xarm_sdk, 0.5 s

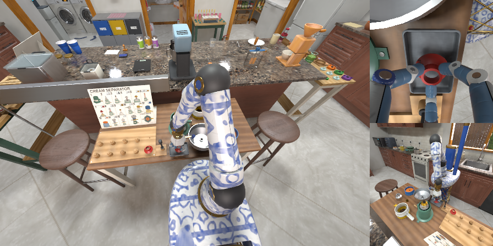R 369 142 44, -1 0 -100, -87 49 1, 26, tips 0 -20 146, 19 10 146, -19 11 147. Base. Head -6 54. Camera 13 143 800, 58 -7 -81, -11 -99 0
arm.set_servo_cartesian([368.6, 141.6, 43.8, 179.4, -0.3, -119.1])
arm.set_gripper_position(156)
arm.move_thumb(0.0, -20.0, 146.4)
arm.move_index(18.5, 10.2, 146.0)
arm.move_middle(-19.1, 10.6, 146.8)
base.move(0.0, 0.0, 0.0)
head.move(-6.5, 54.0)

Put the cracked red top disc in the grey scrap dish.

arm.set_servo_cartesian([368.9, 141.7, 23.6, 179.5, -0.3, -119.1])
arm.set_gripper_position(64)
arm.move_thumb(0.0, -10.5, 142.2)
arm.move_index(7.6, 4.1, 141.0)
arm.move_middle(-7.7, 2.0, 140.7)
base.move(0.2, 0.0, 0.0)
